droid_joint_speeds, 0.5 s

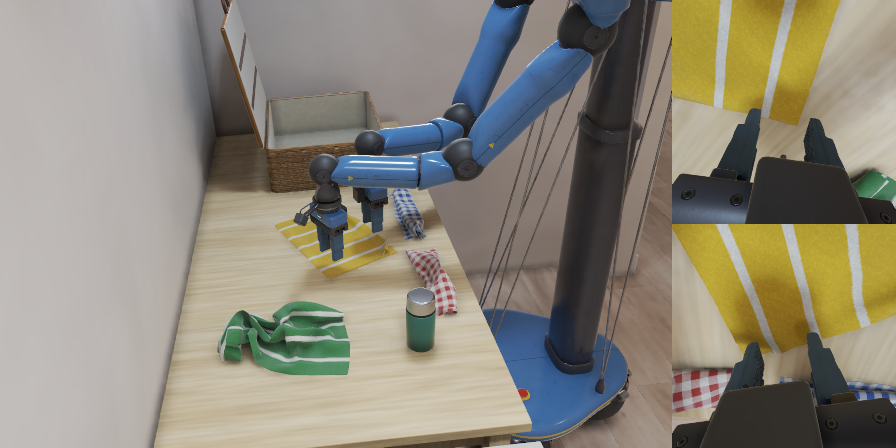R joints -31 25 77 0 -102 14, 509 45 70, 0 -1 -100, 30 -95 0, 45. L joints -7 34 61 0 -95 -144, 628 150 65, -1 0 -100, -49 87 0, 45. Torso joints 716. Base. Camera 682 1451 926, -5 -86 -52, -99 9 -6

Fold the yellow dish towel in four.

[-0.15, 0.04, -0.19, 0.00, 0.16, -0.08, 0.52, 0.01, 0.05, -0.22, 0.01, 0.17, -0.15, 0.52, 0.000, 0.000, 0.000, 0.000]
